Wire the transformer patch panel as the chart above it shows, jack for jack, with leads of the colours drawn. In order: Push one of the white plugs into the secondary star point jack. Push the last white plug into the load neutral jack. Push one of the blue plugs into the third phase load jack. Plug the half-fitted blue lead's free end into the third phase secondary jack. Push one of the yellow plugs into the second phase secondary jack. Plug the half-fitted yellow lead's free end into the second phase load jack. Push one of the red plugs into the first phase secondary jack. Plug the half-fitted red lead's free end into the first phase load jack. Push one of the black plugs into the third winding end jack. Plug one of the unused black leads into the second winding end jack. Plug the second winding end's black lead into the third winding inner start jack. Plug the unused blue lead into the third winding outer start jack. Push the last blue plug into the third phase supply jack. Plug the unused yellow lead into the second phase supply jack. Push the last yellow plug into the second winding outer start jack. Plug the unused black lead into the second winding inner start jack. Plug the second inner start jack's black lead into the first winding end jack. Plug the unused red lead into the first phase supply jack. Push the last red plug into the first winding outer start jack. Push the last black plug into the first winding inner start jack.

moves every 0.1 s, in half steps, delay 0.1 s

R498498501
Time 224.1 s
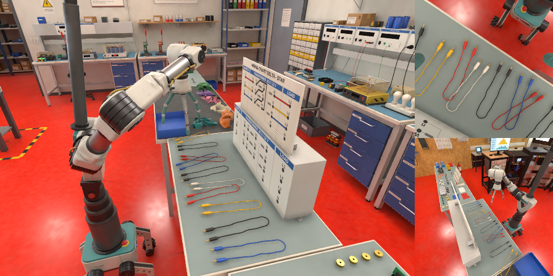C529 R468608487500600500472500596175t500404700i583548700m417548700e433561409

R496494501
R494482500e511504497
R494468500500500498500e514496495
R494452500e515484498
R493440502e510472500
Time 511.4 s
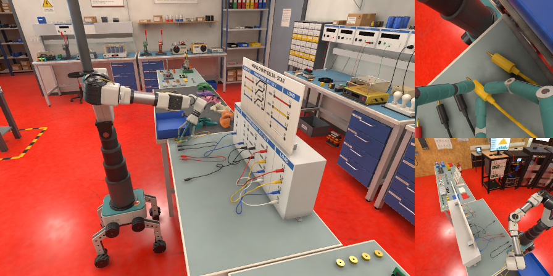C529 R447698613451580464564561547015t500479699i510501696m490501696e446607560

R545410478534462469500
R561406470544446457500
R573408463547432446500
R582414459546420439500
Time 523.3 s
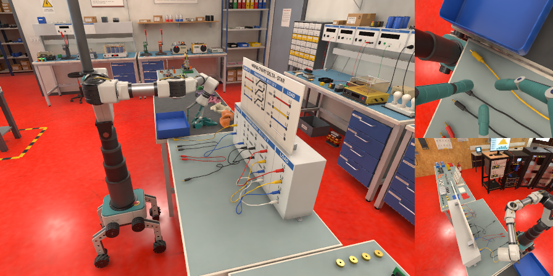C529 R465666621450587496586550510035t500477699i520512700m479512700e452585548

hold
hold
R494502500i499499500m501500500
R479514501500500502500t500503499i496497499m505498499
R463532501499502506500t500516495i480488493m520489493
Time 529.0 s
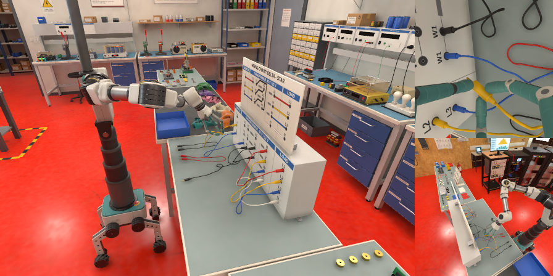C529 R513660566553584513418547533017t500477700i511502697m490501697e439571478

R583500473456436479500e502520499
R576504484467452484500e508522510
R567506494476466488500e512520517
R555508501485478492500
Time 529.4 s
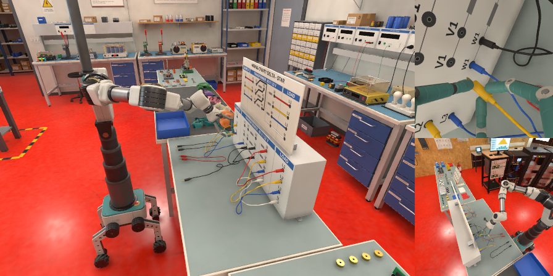C529 R528661562558580513420559491017t500477700i511502697m490501697e439574478

R546506505
R528504505497494497500
R514500503499498498500
hold
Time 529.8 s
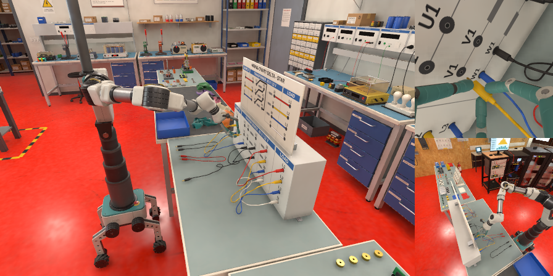C529 R535662562559580514422560483017t500477700i511502697m490501697e441575481

hold
hold
R504498501499498506500
R510496502498496510500
R516494504
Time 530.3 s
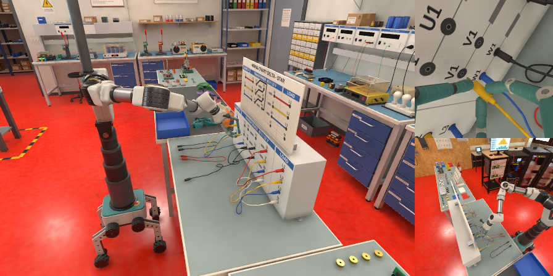C529 R536662562559580513422560482017t500477700i511502697m490501697e442575482

R515494506499496506500
R513496505
R513496505
R513496505
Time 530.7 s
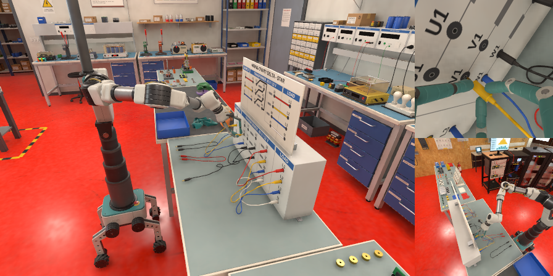C529 R538662562555582514420557480017t500477700i511502697m490501697e443574484

R513496505
R515494506
R515494506
R513494505
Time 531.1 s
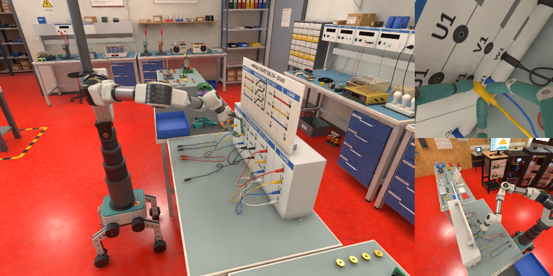C529 R540662563555582514420557480017t500477700i510504697m490503697e444574486

hold
hold
hold
R500500500505500481500t500503500i504503502m496504503
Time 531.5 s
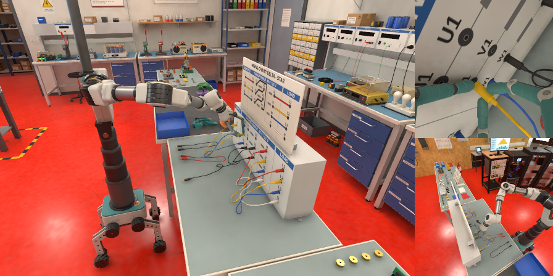C529 R542662563555583514420556480017t500478700i510505697m490504697e444574487

R498502500510502461500t500505500
R492508500514502446500t500503499i499499500m501500500
R487508501516502438500t500509496i487492495m514492494e462620437
R480508499517500432500t500501500i501501501m499501500
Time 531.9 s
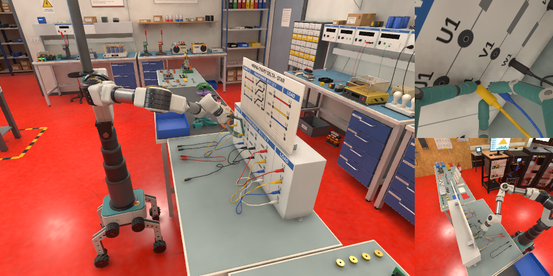C529 R543662563567573516430569482019t500483699i513507699m487507699e442580482

R474510498518500426500
R467514494519500424500
R458520494518500426500
R455520497517500432500
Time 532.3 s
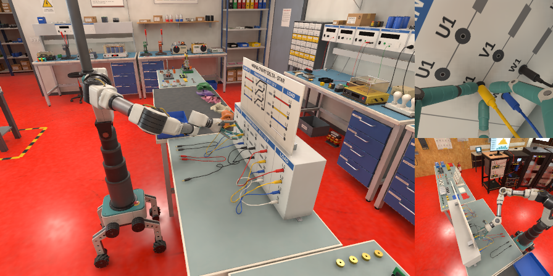C529 R542662563589541520460591490019t500484699i513508700m486508699e436600475

R457518498515500442500
R467512502510498459500
R481504503508498477500
hold
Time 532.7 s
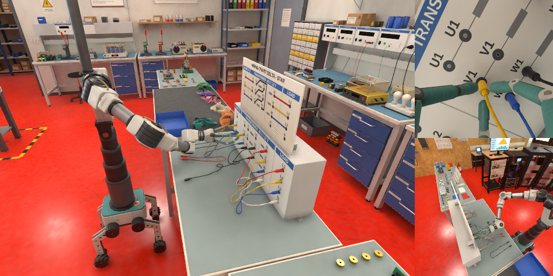C529 R537663562597508521492600498020t500484699i514508700m486508699e432615475

R496498501
hold
hold
Rt500504500i496498500m503498500
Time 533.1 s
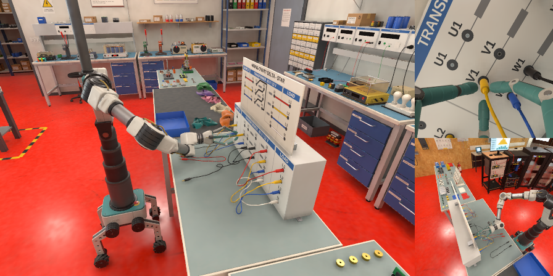C529 R536663562597504522496600500020t500484699i514508700m486508699e431616476

Ri496497500m504498500
Rt500504500i495497500m504498500
Rt500504500i495497500m504498500
Rt500504500i495497500m504498500
